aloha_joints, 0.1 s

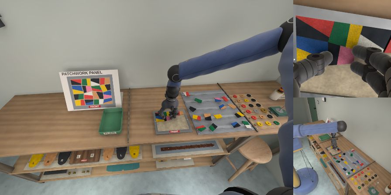R joints 103 38 -126 119 -61 -4 -108, 630 -202 27, -1 0 -100, 9 -100 0, 30, tips 0 -27 177, 15 26 178, -15 26 178. Torso joints 712. Base. Head -5 45. Camera 138 -12 724, 70 -5 -71, -8 -100 0
[1.804, 0.663, -2.195, 2.080, -1.066, -0.062, -1.885, 0.20, 0.000, -0.027, 0.177, 0.015, 0.026, 0.178, -0.015, 0.026, 0.178, 0.712, 0.000, 0.000, 0.000, -0.080, 0.781]

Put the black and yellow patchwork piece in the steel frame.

[1.818, 0.670, -2.190, 2.089, -1.075, -0.051, -1.883, 0.18, 0.000, -0.024, 0.177, 0.015, 0.023, 0.178, -0.015, 0.023, 0.178, 0.712, 0.000, 0.000, 0.000, -0.079, 0.780]
